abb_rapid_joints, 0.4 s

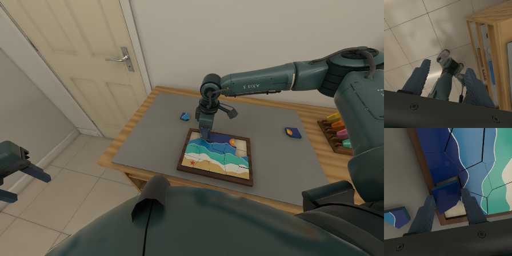R joints 95 39 -108 104 -90 74 0, 448 -156 61, 0 0 -100, -90 43 0, 42. L joints 60 89 -54 133 -87 94 75, 304 347 148, 0 0 -100, 53 -85 0, 56. Torso joints 419. Base. Head -13 48. Camera 106 -18 485, 65 -15 -74, -22 -97 0
T_ROB_R: MoveAbsJ [94.9,38.7,-108.1,103.6,-89.9,74.2,0.1], vmax, fine, tool0;
T_ROB_R: g_MoveTo 42.4;
T_ROB_L: MoveAbsJ [59.6,89.4,-54.5,132.8,-86.6,93.8,75.2], vmax, fine, tool0;
T_ROB_L: g_MoveTo 55.6;
Set_torso [418.8];
Set_base [0.0,0.0,0.0];
Set_head [-13.0,47.9];

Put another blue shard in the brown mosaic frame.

T_ROB_R: MoveAbsJ [94.4,38.2,-108.5,103.1,-90.5,74.0,0.2], vmax, fine, tool0;
T_ROB_R: g_MoveTo 33.6;
